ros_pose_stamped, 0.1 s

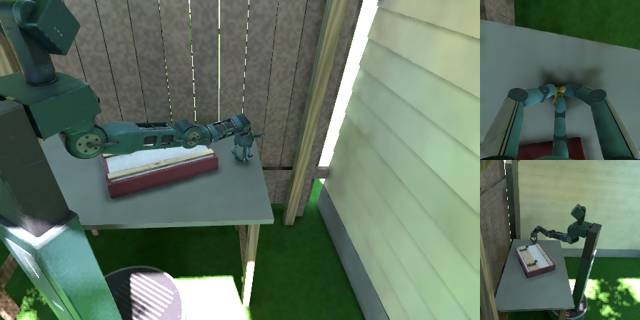R 691 -213 14, 0 0 -100, -98 -20 0, 13, tips 0 -17 151, 12 7 151, -12 7 151. Base. Camera -319 -678 819, 73 35 -59, 46 -89 5
pose: {position: {x: 0.6909, y: -0.2128, z: 0.0142}, orientation: {x: -0.776, y: 0.631, z: -0.001, w: 0.001}}
gripper: {position: 0.0133}
thumb: {thumb_x: 0.0000, thumb_y: -0.0169, thumb_z: 0.1513}
index: {index_x: 0.0120, index_y: 0.0070, index_z: 0.1513}
middle: {middle_x: -0.0122, middle_y: 0.0070, middle_z: 0.1511}
base: {forward: 0.0000, left: 0.0000, turn_left: 0.000}

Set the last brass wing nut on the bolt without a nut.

pose: {position: {x: 0.6899, y: -0.2131, z: 0.0281}, orientation: {x: -0.776, y: 0.631, z: 0.000, w: -0.001}}
gripper: {position: 0.0000}
thumb: {thumb_x: 0.0000, thumb_y: -0.0123, thumb_z: 0.1494}
index: {index_x: 0.0062, index_y: 0.0038, index_z: 0.1482}
middle: {middle_x: -0.0066, middle_y: 0.0040, middle_z: 0.1481}
